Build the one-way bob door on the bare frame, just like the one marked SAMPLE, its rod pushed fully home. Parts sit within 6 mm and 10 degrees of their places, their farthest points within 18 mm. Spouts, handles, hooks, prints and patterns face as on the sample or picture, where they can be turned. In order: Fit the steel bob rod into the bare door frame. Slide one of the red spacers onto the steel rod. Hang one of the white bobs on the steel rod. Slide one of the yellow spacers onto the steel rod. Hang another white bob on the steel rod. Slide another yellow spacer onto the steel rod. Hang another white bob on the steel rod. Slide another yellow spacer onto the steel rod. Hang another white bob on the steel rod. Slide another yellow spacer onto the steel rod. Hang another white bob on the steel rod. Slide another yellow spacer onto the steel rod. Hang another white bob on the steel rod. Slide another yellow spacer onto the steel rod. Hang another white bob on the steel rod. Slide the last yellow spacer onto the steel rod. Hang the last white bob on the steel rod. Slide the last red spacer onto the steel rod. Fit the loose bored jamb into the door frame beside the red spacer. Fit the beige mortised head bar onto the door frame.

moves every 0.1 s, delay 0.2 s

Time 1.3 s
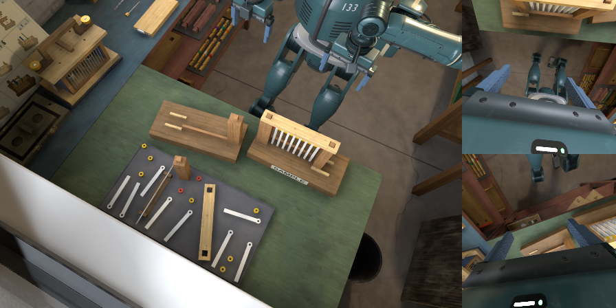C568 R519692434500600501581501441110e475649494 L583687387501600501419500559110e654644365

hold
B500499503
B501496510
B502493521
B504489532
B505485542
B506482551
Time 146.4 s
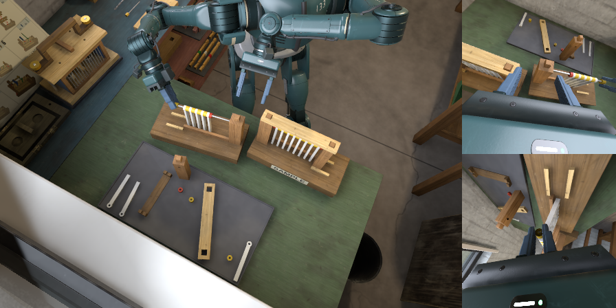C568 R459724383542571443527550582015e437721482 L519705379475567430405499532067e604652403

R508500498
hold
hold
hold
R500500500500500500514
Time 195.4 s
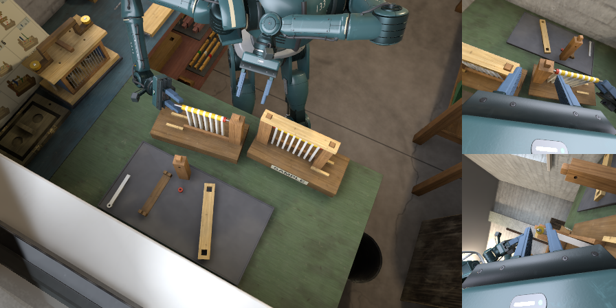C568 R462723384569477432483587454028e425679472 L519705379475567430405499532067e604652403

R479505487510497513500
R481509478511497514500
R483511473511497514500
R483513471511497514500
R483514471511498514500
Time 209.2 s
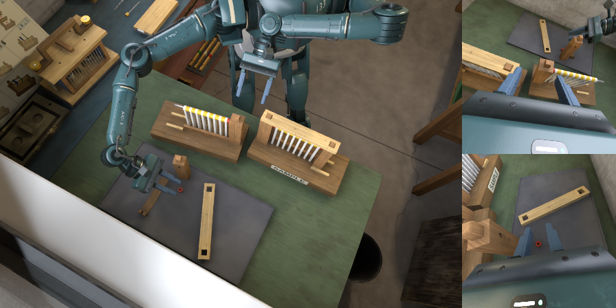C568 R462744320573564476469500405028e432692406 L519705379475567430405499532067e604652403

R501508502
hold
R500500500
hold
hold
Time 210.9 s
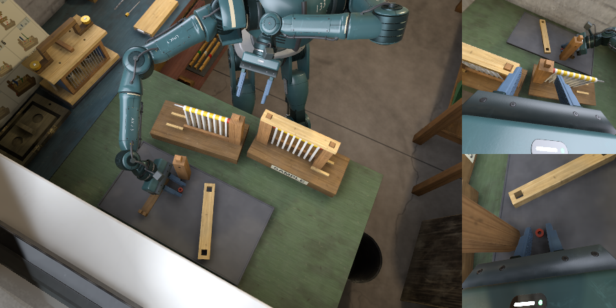C568 R463762324568570478469500405028e432695405 L519705379475567430405499532067e604652403

hold
hold
hold
R499496498500501499500
R498491495
R496483491502503496500
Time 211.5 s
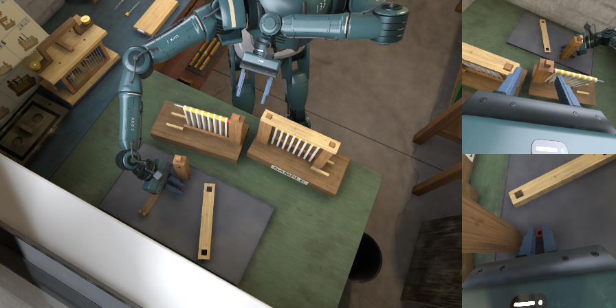C568 R463762324567571478470500405015e432695406 L519705379475567430405499532067e604652403

R495478487503505493500
R492476483505507490500
R491477481506509488500
R491479486506510487500
R492481495507511486500
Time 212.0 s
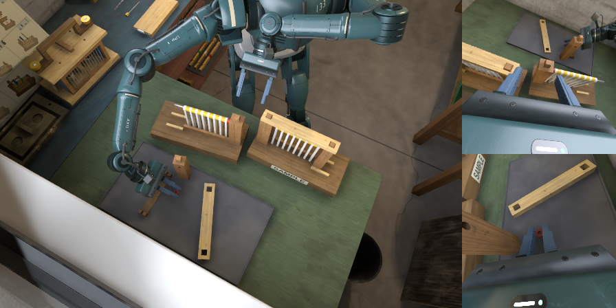C568 R460753318572565476463508408015e435695402 L519705379475567430405499532067e604652403

R492483508507511486500e489496513
R492485518507511486500e481492526
R493486524507511486500
R493486527507510486500
R493487528507510486500
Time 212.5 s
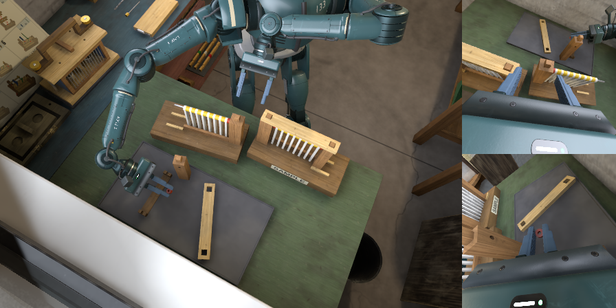C568 R456743318581549468449531419015e433694405 L519705379475567430405499532067e604652403

R493487527507511486500
R493487527507511486500
R492487528506510486500
R492487528506510486500
R492488527507510486500
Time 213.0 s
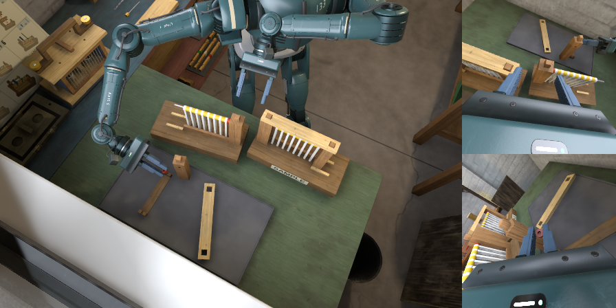C568 R452736332584533456445554436015e423689425 L519705379475567430405499532067e604652403

R492488527507510486500
R492487527507510486500e498490536
R492487527507511486500e499493535
R492487527507511486500
R491488527507510486500
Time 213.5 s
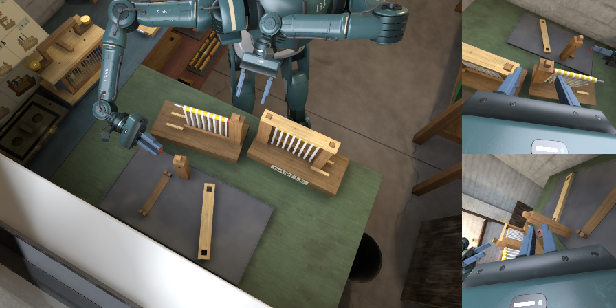C568 R447729347580518442451575456015e420683444 L519705379475567430405499532067e604652403

R491489527506510486500
R492489527506510486500
R493489527507511486500
R497493525507511486500
R503498524507510486500
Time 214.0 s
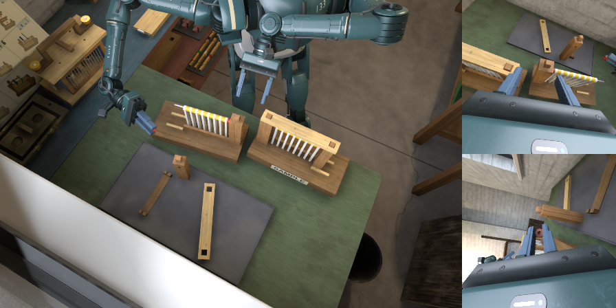C568 R443722362569506428466591475015e422678463 L519705379475567430405499532067e604652403

R509504521507510486500
R514508519507510486500
R516509517506509488500
R514509514505508490500
R510506510504506493500
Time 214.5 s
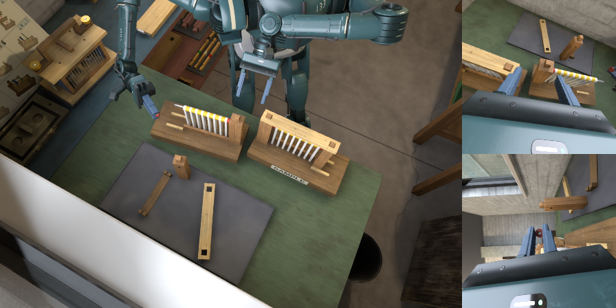C568 R445722374554501416488599493015e428674478 L519705379475567430405499532067e604652403

R506504506502503495500
R503502503501501498500
hold
hold
hold
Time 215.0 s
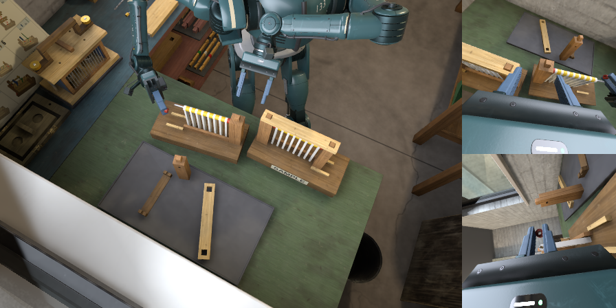C568 R450725379546500411500600500015e431675484 L519705379475567430405499532067e604652403

hold
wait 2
R503499504
R506498508
R508497511
R510496512e506490506
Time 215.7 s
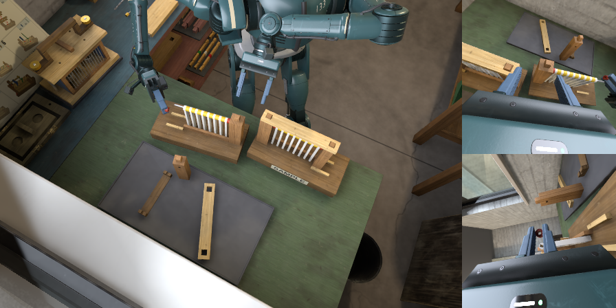C568 R451724381546500411500600500015e431674485 L519705379475567430405499532067e604652403

R511497507e503490500
R511499500e499494496
R515500495e496496492
R519500494e495496490
R518500494
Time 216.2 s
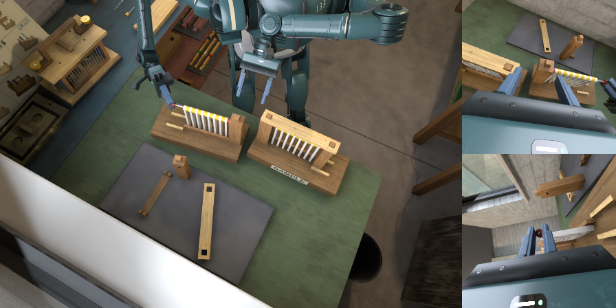C568 R456723384546500411500600500015e433670487 L519705379475567430405499532067e604652403

R514500496
R508500498
hold
hold
hold
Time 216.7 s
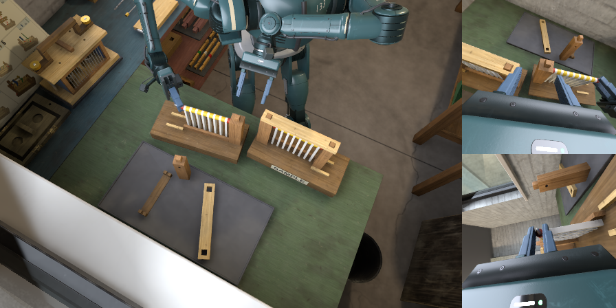C568 R464723382546500411500600500015e432671484 L519705379475567430405499532067e604652403

R499500500500500500513 L496503498500500500503
L492506497
R498500503 L487510495500499499500
R495500507 L485512493
R489500510502499502500 L487510494500499499500
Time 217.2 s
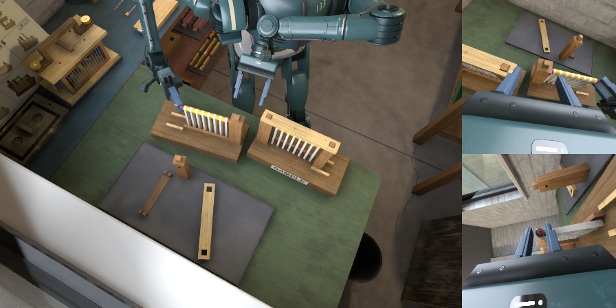C568 R463723382546500411500600500028e432670484 L516706378475567430405499532070e603653403

R485499510504497505528 L491507496
R481498506506495509500 L495504498
R480497499508494511500
R485496491510493513500
R491495485510492514500
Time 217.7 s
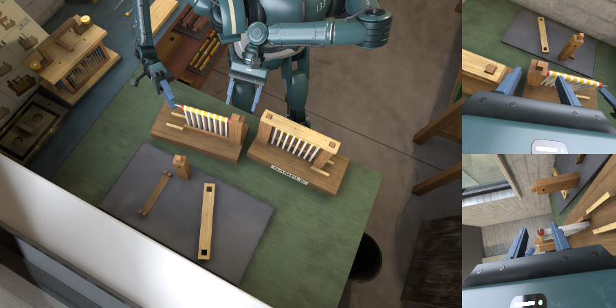C568 R456722386550511414490599507051e434662484 L511710375477567430405500531070e596655402

R499494481510492514500
R505494478510493514500
R509493476510493514500
R509492476510492514500
R508492476510492514500
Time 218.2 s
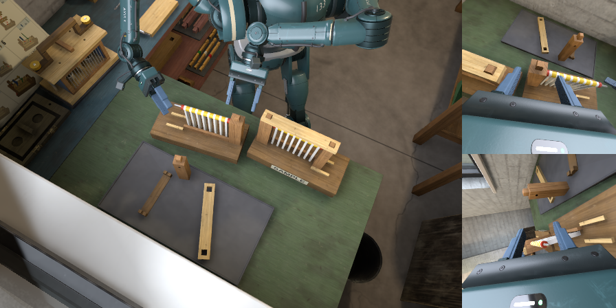C568 R454720376555540427463590522056e436647471 L511710376477567430405500531070e596655402

R508492476510493514500
R509491476510492514500e517476466
R509491476510492514500e516481468
R508491477510492514500e516484470
R507491477509493514500e516487469
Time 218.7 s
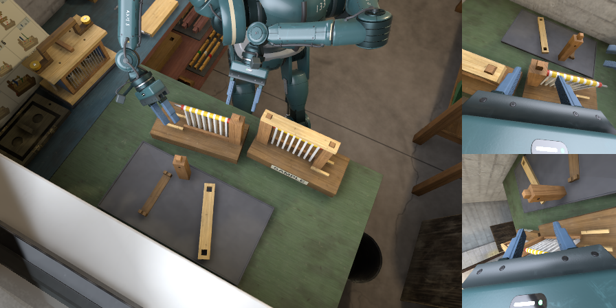C568 R458715363550567446437571530056e443632453 L511710376477567430405500531070e596655402

R507491476509493513500e517489468
R507491477510492513500e518491467
R507491477510492514500e518494467
R507491477510492514500e515498468
R506495478510493514500e511502469
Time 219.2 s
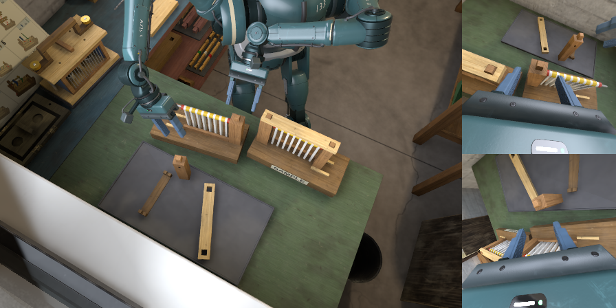C568 R462711350536587467417546530056e453625435 L511710376477567430405500531070e596655402

R504501481510493514500e509505468
R502510484510492514500e509508468
R500517487510492514500e509510468
R499520490509493512500e508511471
R499519493507494510500e506511476
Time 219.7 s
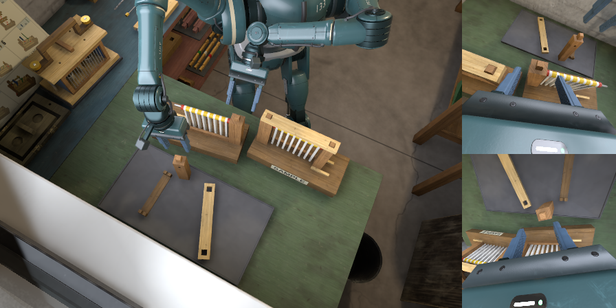C568 R464712340514598489404517523056e460626417 L511710376477567430405500531070e596655402

R499515496505496507500e504508484
R499509497503498504500e502505490
R499504499501499502500e499504496
Re496503500
Re494503502
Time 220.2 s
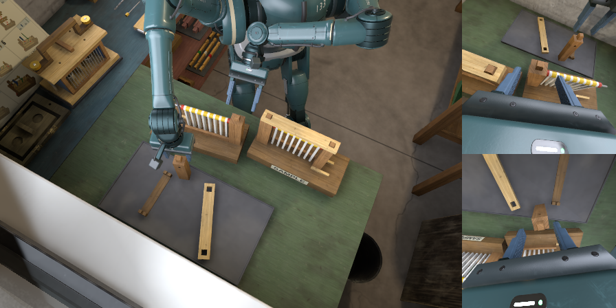C568 R463719337501600500401501516056e463631406 L511710376477567430405500531070e596655402

R500499500500500500500
R500500500
Re497501500
hold
hold
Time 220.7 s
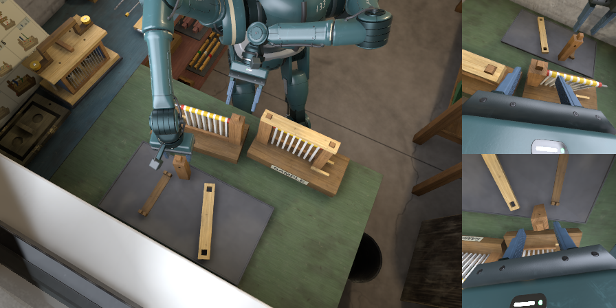C568 R463719337500600500401500516056e461632406 L511710376477567430405500531070e596655402

R500505500
R500511501e493507498
R500520501500501500500e486513497
R499527501e482518495
R499530501500501500500e482521494
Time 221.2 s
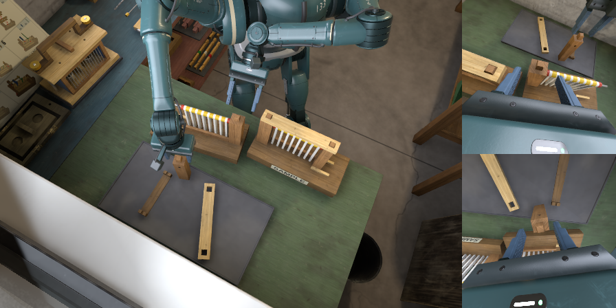C568 R463723337500600500401500516056e459634405 L511710376477567430405500531070e596655402

R500528500500502500500e483522495
R500522501e487517496
R499515501e492511497
R500507500e496505499
hold
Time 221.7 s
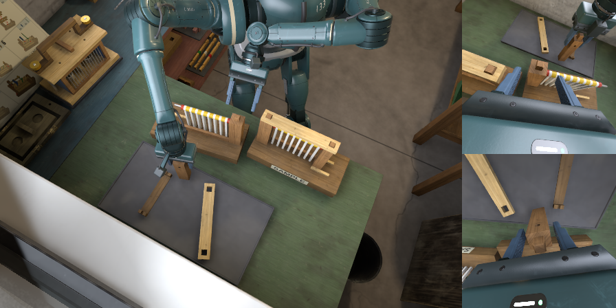C568 R463737338500600500402500518056e451644403 L511710375477567430405500531070e596655402

R500500500
R500500500500500500460
R500500500500500500460
R500500500500500500460
R500500500500500500460
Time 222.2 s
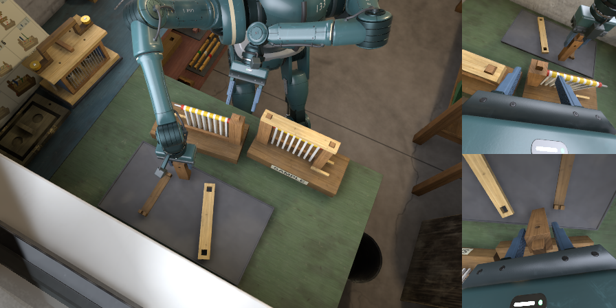C568 R463738338500600500402500518047e450646402 L511710376477567430405500531070e596655402

R500500500500500500490
R500500500500500500490
R500500500500500500490
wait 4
R500495500 L499502498
R499490501500499499500 L498504495
R496484504500496498500 L498507491
R493480508500492497500 L497510488
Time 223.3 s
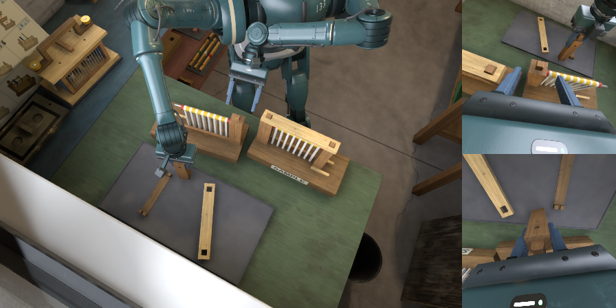C568 R463737338500600500402500518037e450645402 L511711375477567430405500531070e596656402

R489479511500488495500 L496512487
R486481513500485493500 L496511487
R485484515500483492500 L497508490
R485485516500483492500 L498505494500500500460
R485485516499483493500 L499503497499500500460
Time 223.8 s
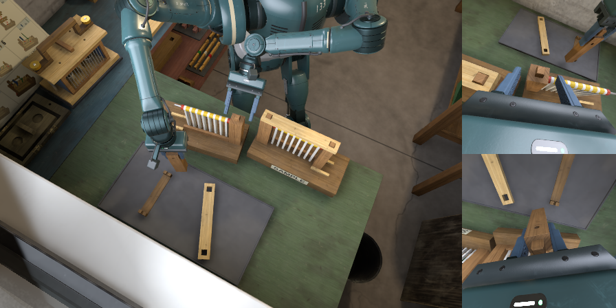C568 R459727342508600501400508501037e442646412 L509716369477567430405500531070e594659401

R485486517499482494500 L500501499499500500460
R488489518498482496500 L500500500500500500460
R491492520497482497500 L500499500500500500460
R495497523496482499500 L500499500500500500490
R499500525495482500500e491505527 L500499500500500500490
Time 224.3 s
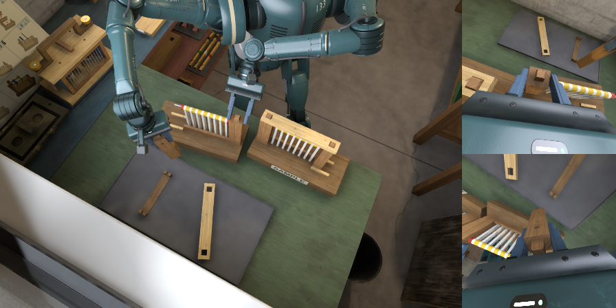C568 R451720351520598503407520468037e432654424 L509717367477567429405500531042e593660401

R501501527495482500500e495499527 L500499500500500500490
R501502527496482501500e498495527
R501503527496482502500e500493525
R501502527497482504500
R501502528498482506500
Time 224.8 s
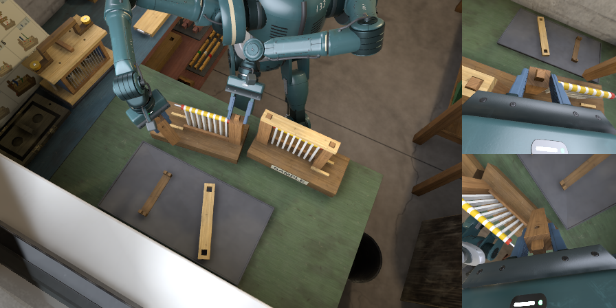C568 R450720365521598502424517437037e427655438 L509717367477567429405500531042e593660401

R501503527498482507500
R500503526498482507500
R500503525498483507500
R501504522498485507500
R501505516499487506500
